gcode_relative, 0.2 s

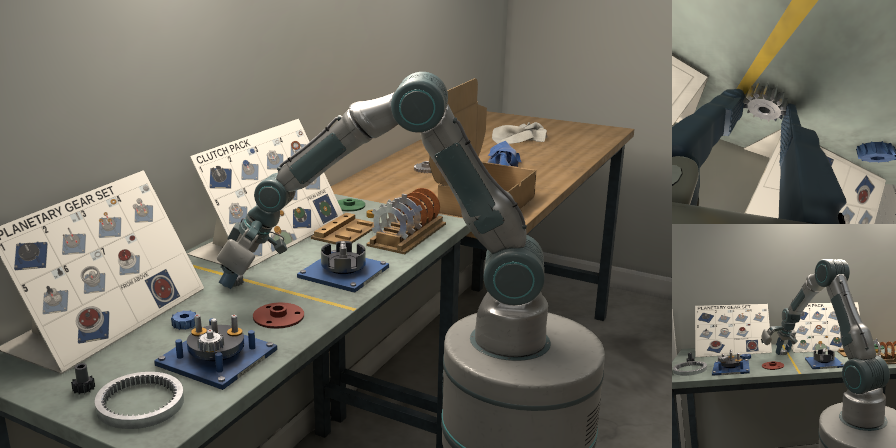R 640 200 20, 46 18 -87, -36 93 0, 48. Base. Camera -450 1593 838, 46 -81 -36, -87 -49 -2

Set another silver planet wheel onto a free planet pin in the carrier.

G91 G1 X-1.4 Y2.0 Z15.1 A0.0 B0.1 C0.0 S38.7
